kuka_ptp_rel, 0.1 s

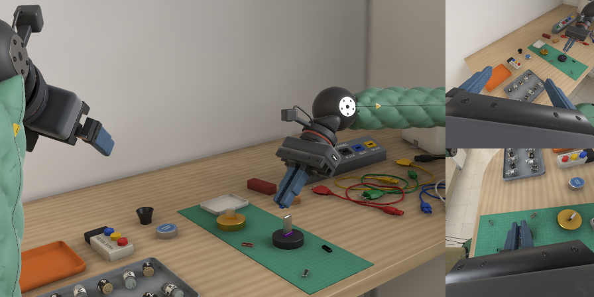R joints 84 47 -80 116 -74 53 -23, 698 -17 90, 4 73 -68, 100 -6 0, 7. L joints 47 54 -3 115 -89 86 -25, 712 392 310, 58 -62 -53, -81 -51 -29, 110. Torso joints 511. Camera 112 687 467, 69 -66 -29, -70 -71 -5

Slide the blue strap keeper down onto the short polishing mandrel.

R: PTP_REL {A1 0.55, A2 -0.12, A3 -0.66, A4 0.02, A5 -2.99, A6 -1.25, A7 4.28}
R: GRIP(5.9)
